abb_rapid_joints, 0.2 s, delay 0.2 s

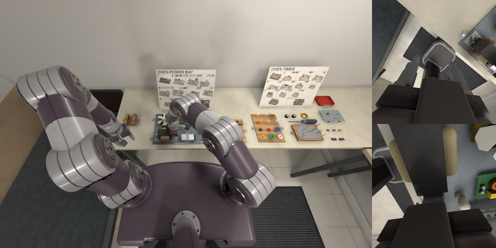R joints -36 63 27 66 0 24 -54, 415 73 48, -1 0 -100, 100 0 -1, 2. L joints 29 10 47 109 0 14 -1, 307 327 207, 0 0 -100, 47 -88 0, 64. Torso joints 904. Base. Camera 9 2 907, 50 0 -87, -1 -100 0
T_ROB_R: MoveAbsJ [-36.4,63.4,26.9,66.2,0.2,23.8,-53.9], vmax, fine, tool0;
T_ROB_R: g_MoveTo 2.2;
T_ROB_L: MoveAbsJ [29.2,10.0,47.1,108.6,0.0,14.0,-1.4], vmax, fine, tool0;
T_ROB_L: g_MoveTo 63.8;
Set_torso [903.8];
Set_base [0.0,0.0,0.0];

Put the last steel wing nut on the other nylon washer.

T_ROB_R: MoveAbsJ [-36.3,64.9,26.8,65.1,0.2,23.5,-54.0], vmax, fine, tool0;
T_ROB_R: g_MoveTo 0.0;
T_ROB_L: MoveAbsJ [29.2,10.0,47.0,108.6,0.0,14.1,-1.3], vmax, fine, tool0;
Set_base [0.1,0.0,0.0];
